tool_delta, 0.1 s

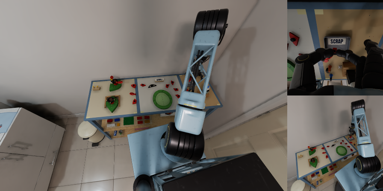R 487 827 769, 1 100 1, 100 -1 6, 5, tips 0 -16 158, 30 96 176, 0 12 160, -30 101 174. Camera 1771, 0 83 55, 100 0 0

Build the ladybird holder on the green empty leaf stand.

R486448485501499468495t500506497i500499501m500492496r500497501
